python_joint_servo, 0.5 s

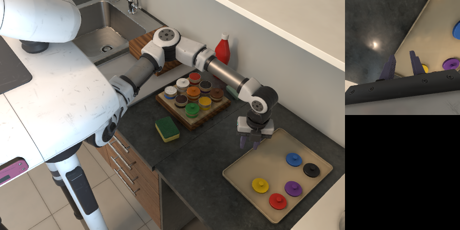R joints -21 102 94 104 79 83 54, 665 -256 84, 0 0 -100, 70 -72 0, 34. Torso joints 635. Base. Camera 52 -574 951, 43 51 -75, 77 -63 1
arm.servo_j([-0.367, 1.773, 1.648, 1.818, 1.387, 1.448, 0.936])
arm.gripper.move(0.034)
torso.move(0.635)
base.move(0.000, 0.000, 0.000)

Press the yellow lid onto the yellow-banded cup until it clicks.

arm.servo_j([-0.099, 1.729, 1.704, 1.718, 1.428, 1.413, 0.770])
